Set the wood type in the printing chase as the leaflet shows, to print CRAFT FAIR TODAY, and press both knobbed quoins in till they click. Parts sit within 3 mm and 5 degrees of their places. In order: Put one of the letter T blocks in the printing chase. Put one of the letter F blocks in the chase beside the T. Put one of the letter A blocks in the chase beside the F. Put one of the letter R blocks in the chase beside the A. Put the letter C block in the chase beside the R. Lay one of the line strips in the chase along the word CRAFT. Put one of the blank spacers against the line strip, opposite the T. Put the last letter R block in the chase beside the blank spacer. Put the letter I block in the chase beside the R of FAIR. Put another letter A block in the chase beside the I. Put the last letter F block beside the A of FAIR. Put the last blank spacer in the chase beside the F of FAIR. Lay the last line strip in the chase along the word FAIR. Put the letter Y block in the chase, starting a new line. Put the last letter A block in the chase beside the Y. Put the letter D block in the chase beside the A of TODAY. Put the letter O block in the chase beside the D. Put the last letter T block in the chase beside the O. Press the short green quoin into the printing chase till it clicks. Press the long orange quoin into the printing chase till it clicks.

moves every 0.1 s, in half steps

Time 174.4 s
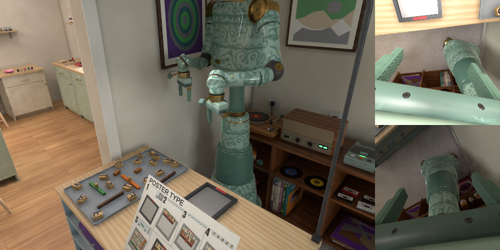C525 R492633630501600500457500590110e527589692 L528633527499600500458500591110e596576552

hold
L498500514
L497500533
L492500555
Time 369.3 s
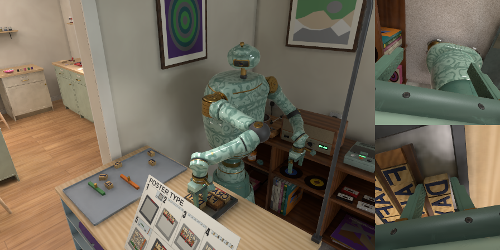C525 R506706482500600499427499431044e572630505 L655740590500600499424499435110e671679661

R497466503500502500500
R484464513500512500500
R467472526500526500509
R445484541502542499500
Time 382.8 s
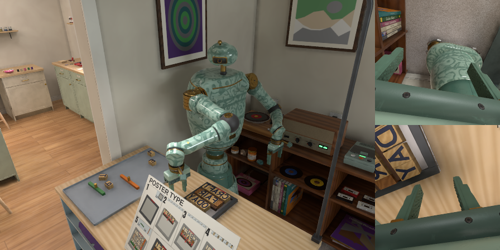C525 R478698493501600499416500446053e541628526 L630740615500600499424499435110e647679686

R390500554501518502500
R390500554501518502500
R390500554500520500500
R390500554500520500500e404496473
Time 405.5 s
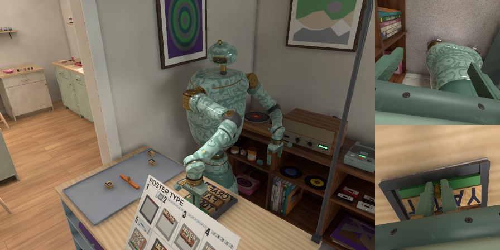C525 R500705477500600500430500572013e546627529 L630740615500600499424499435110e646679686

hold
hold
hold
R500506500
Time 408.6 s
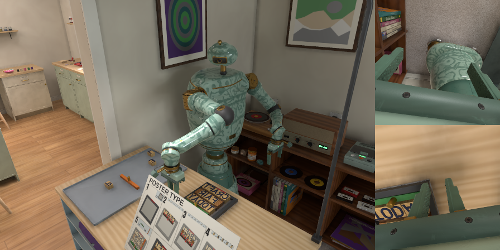C525 R473698494500600499430501571027e537617524 L630740615500600499424499435110e646680686

R400500563e433492472
R399502561e428492475
R401500560e420492478
R400498563e415494482
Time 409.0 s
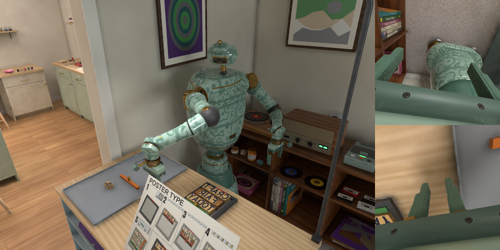C525 R451699508500600500430500571027e520615518 L630739615500600499424499435110e646679686

R399500561e409496486
R399500561e406500492
R399500561
R401500560500500500500
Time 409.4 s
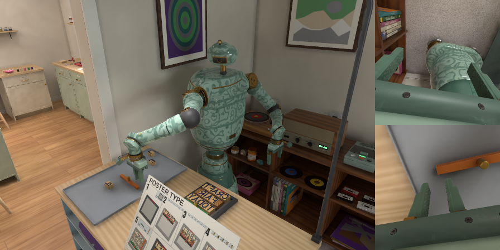C525 R429699521500600500430500571027e498615516 L630740615500600499424499435110e646679686

R408500555
R428502546
R449502533
R471500518
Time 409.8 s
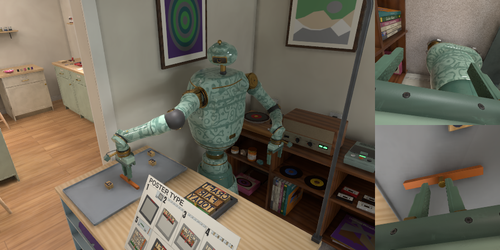C525 R414699530501600500430500571027e482617518 L630739615500600499424499435110e646679686

R488498507
R496500501
R500500500498500501500
hold
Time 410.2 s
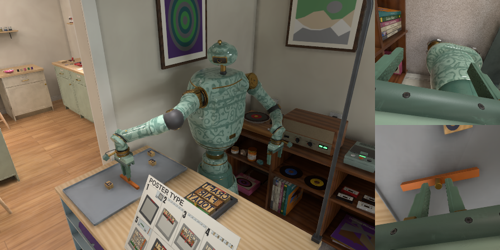C525 R414699531500600499430501571027e480617519 L630740615500600499424499435110e646679686

hold
hold
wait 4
R503518503
R504536505
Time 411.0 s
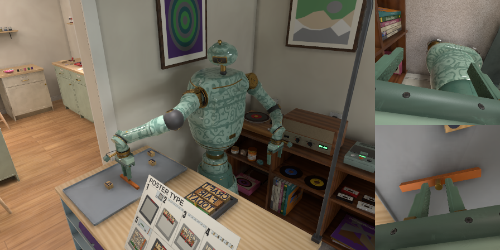C525 R414702531500600499430501571027e480618519 L630740615500600499424499435110e646679686

R501538504
R498530501
R500516500
R501506502
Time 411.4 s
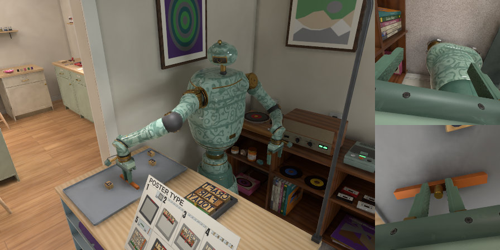C525 R414707531500600499430500571027e479621519 L630740615500600499424499435110e646679686

Re496496501
hold
hold
R501504502500500500480
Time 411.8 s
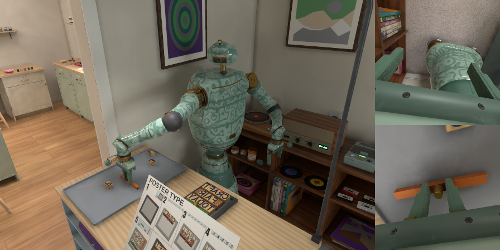C525 R414707531499600499430500571027e478620519 L630740615500600499424499435110e646679686

hold
R500504500
hold
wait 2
R500480500
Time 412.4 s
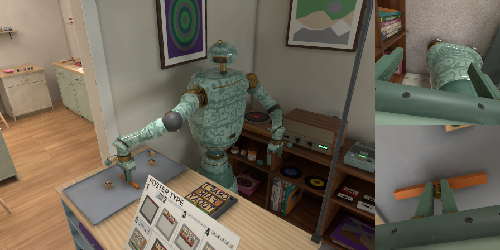C525 R414707531499600500430500571013e479620519 L630740615500600499424499436110e646679686

R504458499
R520446492499494498500
R540448482500484500500
R565468468502474499500
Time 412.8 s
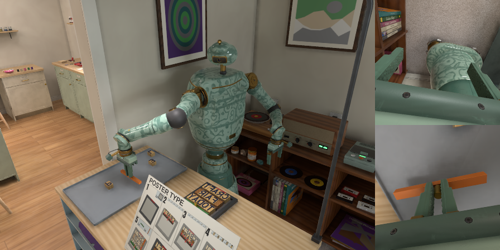C525 R419697529499600499426500567013e486615518 L630739615500600499424499435110e646679686

R586488457502468499500
R599498452500462500500
R603498451500460500500e593476502
R607498449501458497500e594478508
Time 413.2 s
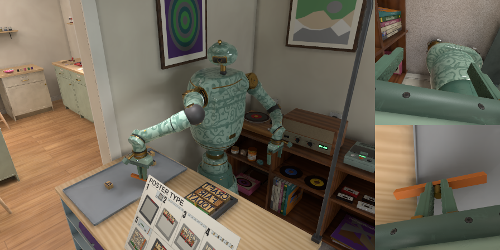C525 R439696519499600499410499544013e506610517 L630740615500600499424499435110e646679686

R607498449501458497500e594484515
R606498448500458500500e590486521
R606498448500460500500e586484527
R607498449500460500500
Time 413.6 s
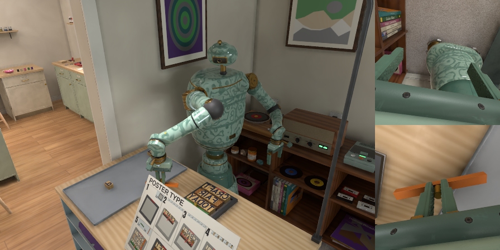C525 R463696507499600500401499514013e527607521 L630740615500600499424499435110e646679686

R604498448499458498500
R606500448499458498500
R606498448499460498500
R606498448500458500500e554500533
